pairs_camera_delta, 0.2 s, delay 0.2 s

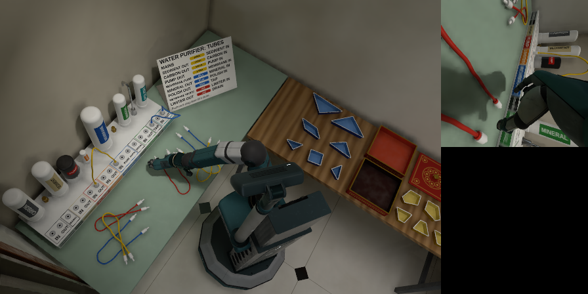R -306 61 1656, -35 -25 90, -91 33 -26, 49, tips 15 3 124, 15 90 125, 6 44 74. Base. Camera 1580, 11 -45 -89

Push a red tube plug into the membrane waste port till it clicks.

position x=+0 y=+0 z=+0 grip=-24 thumb thumb_x=+1 thumb_y=+17 thumb_z=-18 index index_x=+1 index_y=-19 index_z=-18 middle middle_x=+0 middle_y=+0 middle_z=+0 | base forward=+0 left=+0 turn_left=+0.0
